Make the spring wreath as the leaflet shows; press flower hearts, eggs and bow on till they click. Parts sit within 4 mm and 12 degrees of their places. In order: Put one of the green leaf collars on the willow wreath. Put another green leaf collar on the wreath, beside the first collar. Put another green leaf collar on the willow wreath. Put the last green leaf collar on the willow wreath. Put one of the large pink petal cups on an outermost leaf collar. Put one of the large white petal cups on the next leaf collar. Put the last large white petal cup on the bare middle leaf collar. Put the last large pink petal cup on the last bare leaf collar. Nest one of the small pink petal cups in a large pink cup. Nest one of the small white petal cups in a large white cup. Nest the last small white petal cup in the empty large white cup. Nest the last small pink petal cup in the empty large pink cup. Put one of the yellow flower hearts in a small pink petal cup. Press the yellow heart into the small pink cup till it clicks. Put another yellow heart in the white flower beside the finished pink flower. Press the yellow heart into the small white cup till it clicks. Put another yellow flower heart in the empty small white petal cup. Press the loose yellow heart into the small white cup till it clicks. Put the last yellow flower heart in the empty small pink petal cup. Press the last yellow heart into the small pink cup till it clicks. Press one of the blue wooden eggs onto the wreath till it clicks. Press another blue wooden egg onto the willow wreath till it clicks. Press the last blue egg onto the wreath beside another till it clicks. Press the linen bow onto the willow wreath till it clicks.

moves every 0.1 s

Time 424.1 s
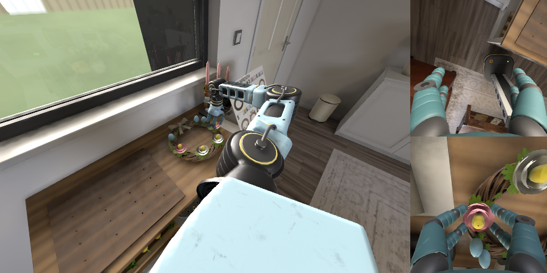C545 R517630401500600499440500420037t519474630i519527631m481527631r481473631e560559340 L404577186500600500539500592112t519566631i519434631m481434631r481566631e434546120 E433545

hold
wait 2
Rt500503500i500493499m500494499r500506499
Rt500501500i500501500m500499500r500501500
Rt500498500i500502500m500502500r500498500
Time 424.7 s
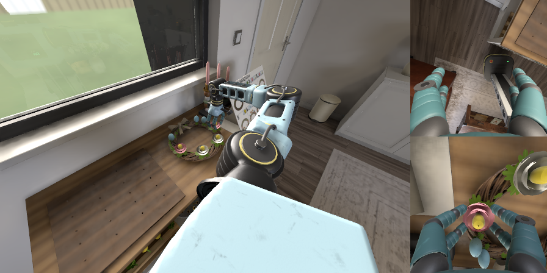C545 R517630401500600500440500420039t519473631i519528631m481528631r481472631e560559340 L404577186500600500539500592112t519566631i519434631m481434631r481566631e434546120 E433545

Rt500496500i500504500m500504500r500496500
Rt500490500i500510500m500510500r500490500
Rt500489500i500510500m500511500r500490500
Rt500493500i500507500m500507500r500493500
